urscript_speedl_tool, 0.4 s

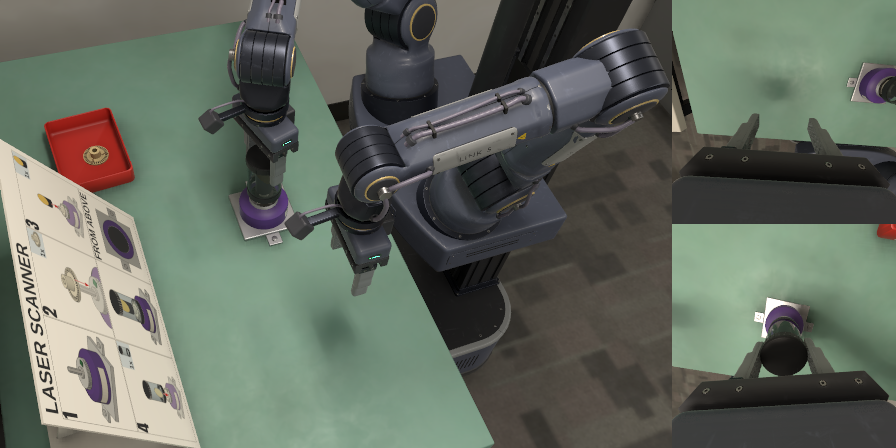R -36 879 720, 0 100 0, -61 0 79, 57. L 94 843 517, -1 100 0, -36 0 93, 70. Base. Camera 1014, 7 82 57, 100 -9 0

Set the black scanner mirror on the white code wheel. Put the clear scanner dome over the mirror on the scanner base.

speedl(in_tool([-0.001, -0.001, 0.037, 0.00, 0.00, 0.00]), a=5) # right
rq_move(147) # right
speedl(in_tool([0.000, 0.001, 0.000, 0.00, 0.00, 0.00]), a=5) # left
rq_move(93) # left
set_base([0.000, 0.000, 0.000])
